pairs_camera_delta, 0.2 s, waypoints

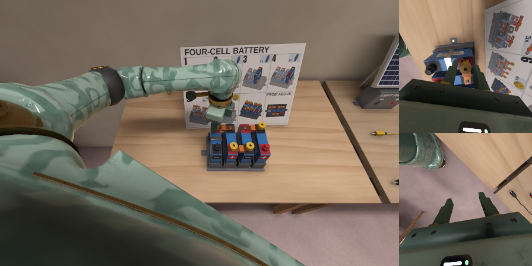R 480 165 393, 1 52 85, 58 -70 42, 60. L 58 -30 610, 0 53 85, 34 -80 50, 34. Base. Camera 647, 0 -53 -85

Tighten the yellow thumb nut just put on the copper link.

R: position x=+0 y=+0 z=+0 | L: position x=+0 y=+0 z=+1 rotation rx=+0.0 ry=-11.6 rz=-18.7 grip=+5 | base forward=+0 left=+0 turn_left=+0.0
